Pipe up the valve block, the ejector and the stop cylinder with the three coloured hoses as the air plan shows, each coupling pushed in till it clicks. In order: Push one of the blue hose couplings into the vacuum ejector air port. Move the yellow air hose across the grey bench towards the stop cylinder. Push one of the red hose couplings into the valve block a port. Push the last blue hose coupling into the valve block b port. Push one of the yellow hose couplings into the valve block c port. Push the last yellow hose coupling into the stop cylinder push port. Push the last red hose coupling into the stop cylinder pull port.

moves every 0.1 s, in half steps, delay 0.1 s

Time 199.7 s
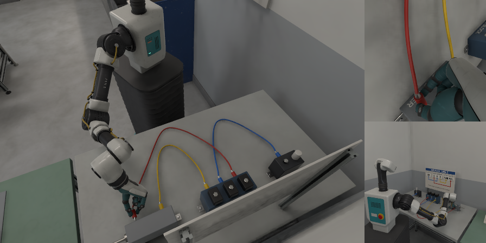C553 R454697293494570429582544536004t512533624i516559625m507545564r490543556l478542551e403675383

hold
hold
R500496503501500502500
hold
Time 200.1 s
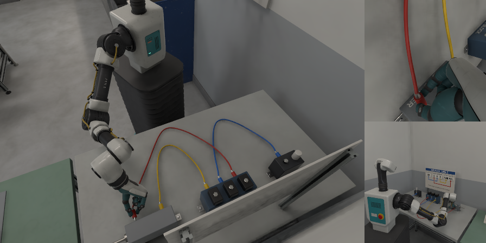C553 R454697293493570429582544536004t512533624i516558625m507545564r490543556l478542551e403675383

hold
hold
hold
R502496499
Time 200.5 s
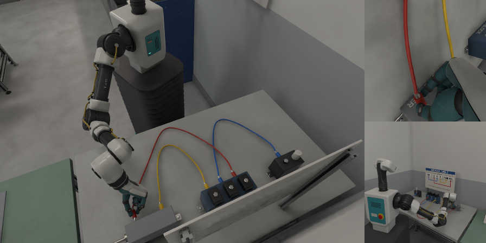C553 R454697293493570429582545536003t512533624i516558625m507545564r490543556l478542551e404675383

R504496495
R507496492
R505496494t503504499
R505494494502500499500t503505499i501496499
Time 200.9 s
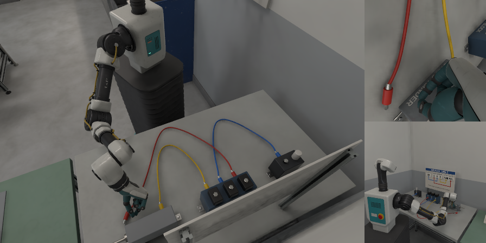C553 R455697292493570429582545536000t513540622i517552623m507545564r490543556l478542551e406674382

R505494494503500500500t502499502i499502503m500499511r500497510l500497508
Rt501500502
Rt501501501i500499501
Rt500504500
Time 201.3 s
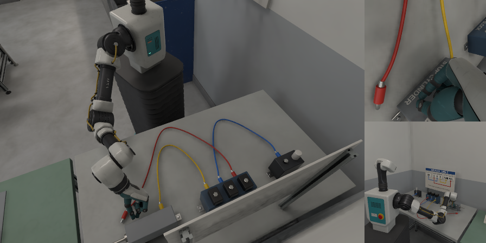C553 R456697290493571430582544537000t515539624i516554626m507543573r490540565l478539558e409674381

Rt501506498i502492497m500500499
Rt501512496i502486495m500500497r500500497l501501498
R496492505499506496500t501509496i501489496r500500498
R492488509500518490500t501499499i500501499m500500499r500500499l501500499
R485484517500530480500t501488500i499514500m500500502r500500502l500500502
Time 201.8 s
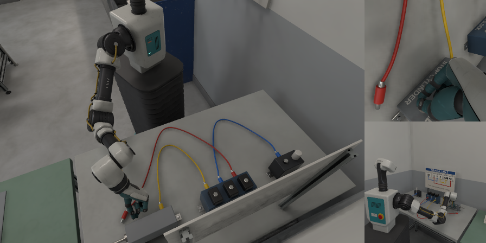C553 R455697290493571430583543536000t515541624i517551625m507544572r490540564l479539558e408674381

R481484525498540471500t500485500i498518500l500500502
R475488530497546467500t500487501i499514501
R473496531499548466500i499507500
R474500528499546466500
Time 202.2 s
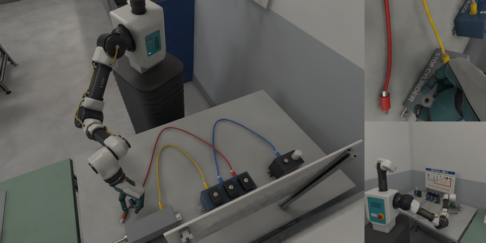C553 R451695294487572432595528512012t515528624i515567625m507544574r490540566l479539559e393673385

R476502524497544467500
R478504520498538471500
R479504516499532476500
R484502512500524480500
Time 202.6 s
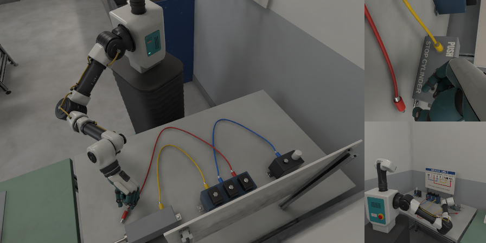C553 R446696299483575436598506481016t515525625i515568625m507544574r490540566l479539559e376665391

R489502509499516486500
R495500506498508491500
R498498504499504496500
hold
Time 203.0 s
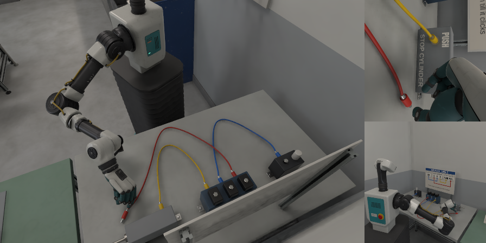C553 R443697301484576438595495469016t515525625i515568625m507544574r490540566l479539559e370660392

hold
R501510492
R501522482498498501500
R503530475500496500500
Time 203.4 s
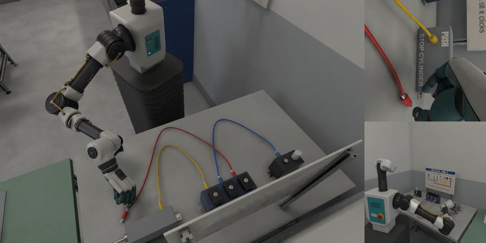C553 R443697300484577438595495469016t515525625i515568625m507544574r490540566l479539559e371661393

R502528476501496502500
R502530483
R500530490
R499526496
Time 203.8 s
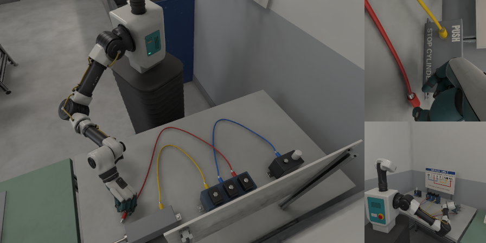C553 R443704295485577438596495471016t515525625i515568625m507544574r490540566l479539559e378671394

R500518500
R500510503
R498506501500500500500
Rt505500500
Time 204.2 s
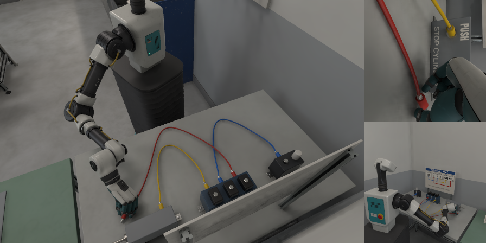C553 R443708295485576437596495471016t512525624i515568625m507544574r490540566l479539559e381675395

Rt504506500i500496500
hold
R498506501t503505500i500495500
Rt503505500i500495500
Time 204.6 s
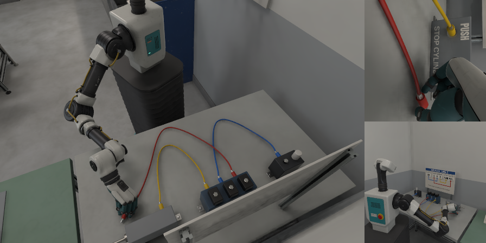C553 R443708294485576437596495471012t512528624i515566625m507543574r490540566l479539559e381675395

R498504501t504505500i501494500
R498498501t503505500i501493500
R498490501t503505500i501492499
R501478502t502505500i501492499
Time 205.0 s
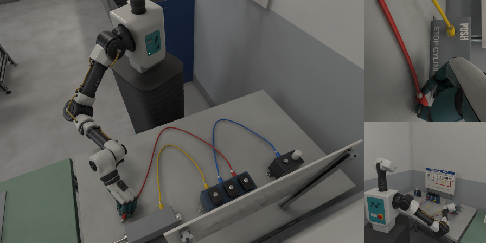C553 R443708294485576437596495471005t513532624i515562626m507543574r490540566l479539559e380674395

R501464502t502503499i501495499
R502456503t501509497i501491497m500500498r500500498l500500499
R501458504i501492497m500500497r500500497l501500497
R501472504t500510497i501491497m500500497
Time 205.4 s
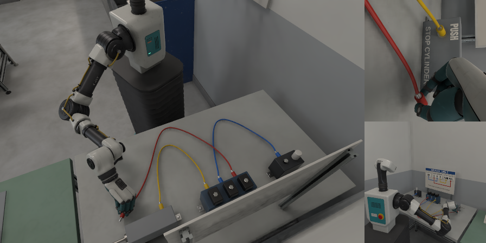C553 R443701294485577438596495471004t514533624i516559626m507544573r490540565l479539559e378670393

Rm500500497r500500497
Rt501509498m500500497r500500497l500500498
hold
Rm500500497r500500497l500500498
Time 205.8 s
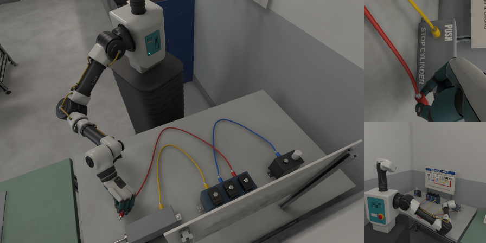C553 R443699294485577438596495471003t514533624i516559626m507544569r490540561l479539556e377668392

Rm500500497l500501498
hold
R501496502m500500497r500501498l500501498
R504492502500496503500
R510484503499488506500
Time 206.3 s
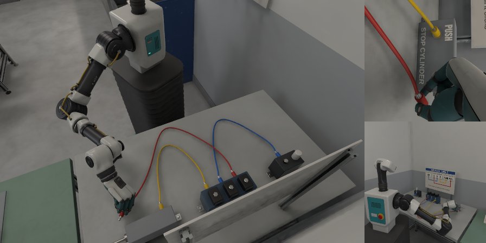C553 R443699294485577438596495471004t514533625i516559626m507544566r490540559l479540553e377668392

R515476503499476511500m500501499r499501499l500501499
R519472505497468515500
R521474507495462516500
R519480508495460516500t501509497r500501499
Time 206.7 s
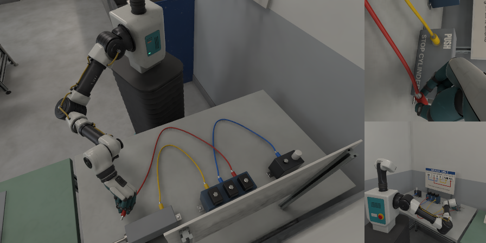C553 R446696294489575435599502485004t514533625i516559626m507545564r490541557l478541552e377666390

R516490508496460518500t501510497i502490497
R515500509495460516500t501509497i502491497
R513510510494462515500r500501500
R510514510494464515500
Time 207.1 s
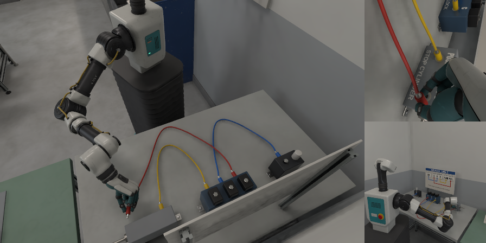C553 R450694295499572430598514513004t514534624i516559626m507545564r490542556l478542551e379664387

R509514508494470512500
R506510508496478508500
R505506506498488504500
R502500503498494501500
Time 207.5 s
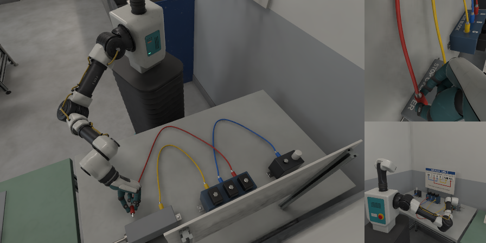C553 R451697297507569428592522531004t514533624i516559626m507545564r490543557l478542551e381665386

R500498503
hold
hold
R505496491
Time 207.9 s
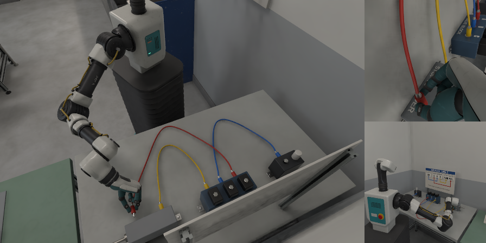C553 R452698297510569428591524535004t514533624i516559626m507545564r490543557l478542551e382665386

R510496480500498500500
R511496479
R509496485
R505496494
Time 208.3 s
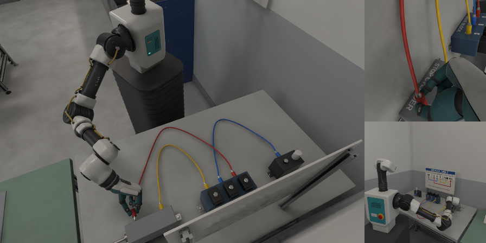C553 R453698293510569428590523536004t514533624i516559626m507545564r490543557l478542551e387668385

R502496496
R504494495
R505494494
R504494495505500504500
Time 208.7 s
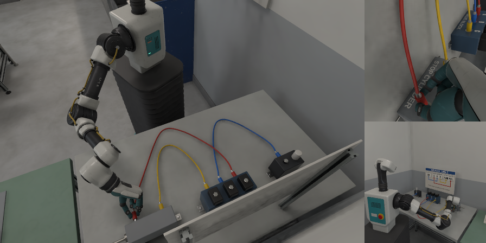C553 R454698292510569428590523536004t514533624i516559626m507545564r490543557l478542551e390670384

R504492495511500507500
R504490495515500506500
R504488495515500506500t501510497i501490497
R502490496511500504500t500511497i501489497
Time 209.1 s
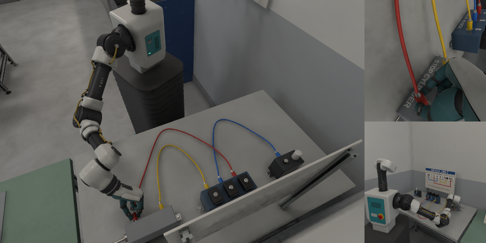C553 R455698290508574433590524537004t514534624i517559626m507545564r490543557l478542551e397670381

Rt500513496i501487496m500500499r500500499
Rt500514496i502485495
Rt500516495i502483494
Rt501517494i503481493
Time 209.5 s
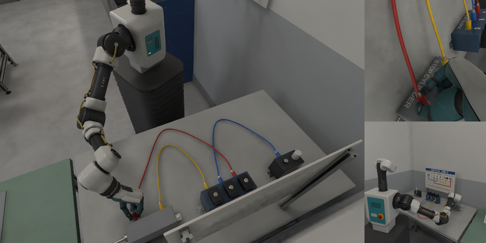C553 R455697290507577437589524539003t514534624i516560626m507545563r490543556l478542551e401669380

Rt502524490i504474489
R500494497t503526489i505473488
R499494496
R501494494t503526489i503473487
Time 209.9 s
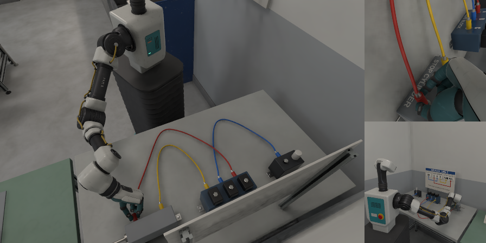C553 R455697290507577437589524538002t514535624i517559626m507545563r490543556l478542551e401669379

R501494492
R503494490
R503494488
R505496486498500501500l500500499
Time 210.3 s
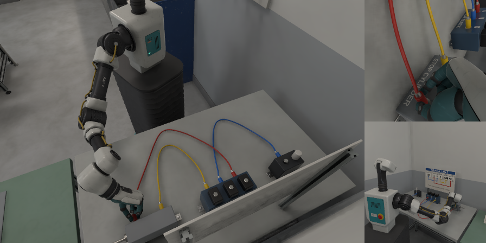C553 R455697289507577437589524539002t514535624i517559626m507545563r490543556l478542551e403669379

R505496484
R505496484
R505496484
hold
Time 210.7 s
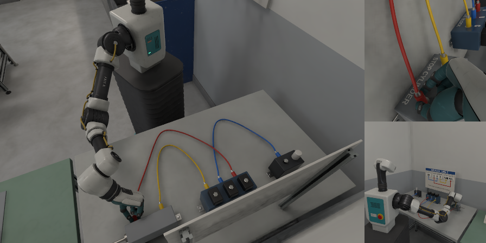C553 R456697287507578437589524539002t515536624i518560626m507545563r490543556l478542551e406669378

R501496492
R500496497
R500496503
R499496506
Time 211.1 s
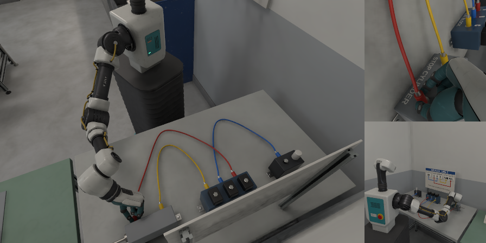C553 R456697287507578437589524539002t515536623i518560626m507545563r490543556l478542550e406669378

R498496507
R499496506
Rt503521492i503475489r500501500
Rt504523491i504473488
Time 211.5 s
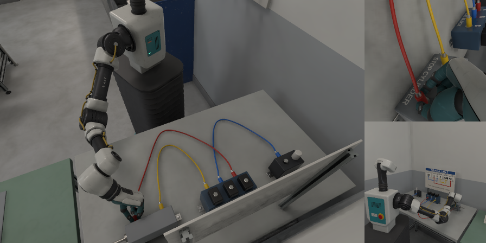C553 R456697288506577437589524539002t514536624i517560626m507545563r490543556l478542550e404669379

Rt503521492i503474489
Rt503514495i503482493
Rt503511497i502486495
R498494504t502512496i501484494
Rt502511497i502485495
Rt503513496i503484495
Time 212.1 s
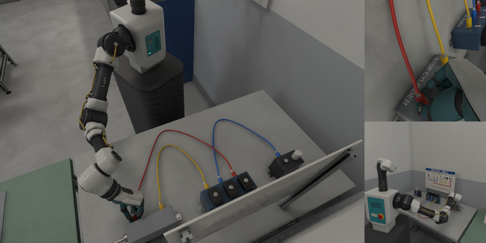C553 R456697288507577437589524539003t513534624i516560626m507545563r490543556l478542550e404669379

Rt503516495i503482493
Rt503518494i503479492
Rt504521493i504476490
Rt503517494i504481492
Rt501506498i501493498
R500494503t500499500i500501500
R501494504t500496500i499503500
R501490507t500494500i499504500
R501478514t501490500i499508499m500499505r500498503l501499503
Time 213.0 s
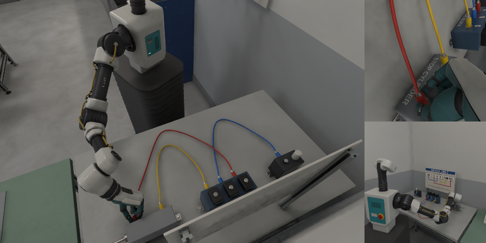C553 R455696288506577437589524539006t513533624i515563626m507545563r490543556l478542550e404669379

R498462524t501493500i499506499m500499504r500499503l500499503
R493442536501500502500t501496500i500503499m499499508r500498506l501498506
R486428544502498503500m499500504r500499503l500499503
R471422540502494506500m499501504l501498503
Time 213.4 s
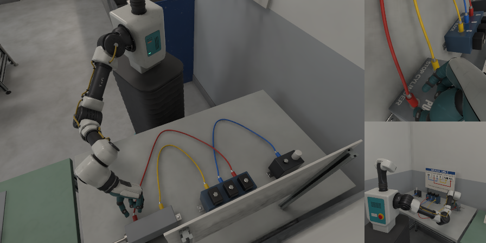C553 R454688293506577437589525539016t514525624i515569625m506543569r490541561l478540555e398667379

R456426534502490509500m500500502r500500502l501499503
R447436523502488509500t501500500m500500502
R447446516502488509500m500500502r500500502
R455460510503492508500m500500502r500500502
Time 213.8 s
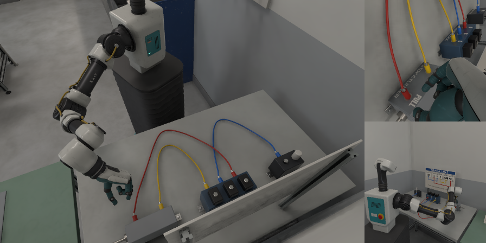C553 R447676298506578437585529544016t514525624i515569625m506543572r490541563l479538558e385655379

R468472507502494506500m500500502r500500502l500501501
R485484504
Rr500499501
Rr500499501
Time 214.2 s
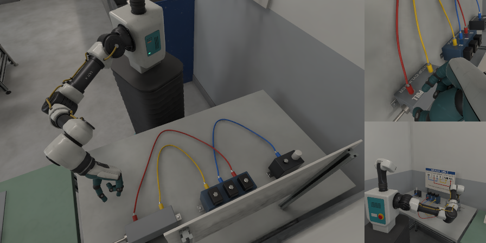C553 R440670300505579439582532548016t515525624i515569625m506543574r490541565l479539559e379647379

hold
R500496503
B502503505
B506513518
B511527536
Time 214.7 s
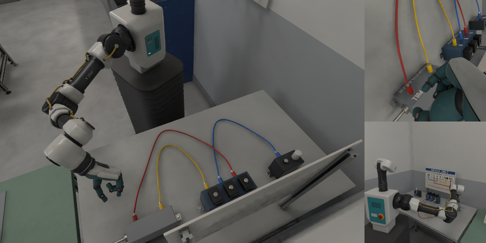C553 R440670299505579439582532548016t515525624i515569625m506543574r490540566l479539559e380647378

B516538550
B519544558
B518543558
B516537550
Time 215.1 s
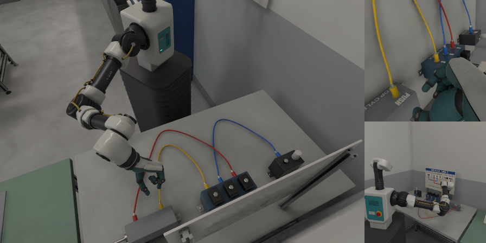C553 R482670307514579440574532559016t515525624i515569625m506543574r490540566l479539559e410647376

B512527537
B505513518
hold
hold
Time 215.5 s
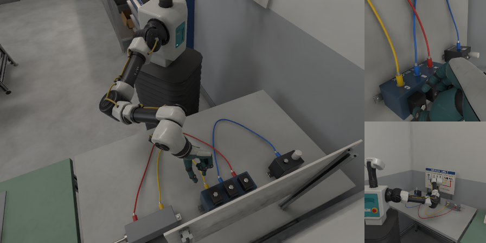C553 R514670316520579442567532567016t515525624i515569625m506543574r490540566l479539559e433646377

hold
hold
hold
hold
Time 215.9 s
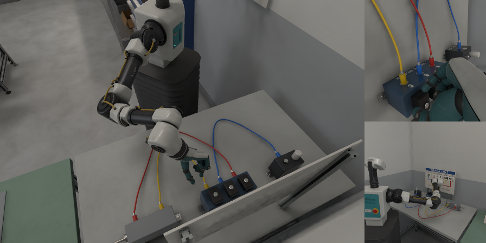C553 R512671315521579442567532567016t515525624i515569625m506543574r490540566l479539559e434647377

hold
hold
R520500512500502497500
R546504523501504494500
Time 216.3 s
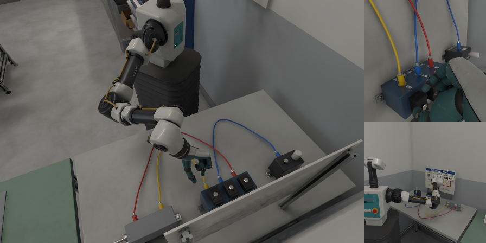C553 R512670316520579442567532567016t515525624i515569625m506543574r490540566l479539559e434647377

R570508535503506490500
R585512541503508488500
R594514546503510488500
R596512549503512488500
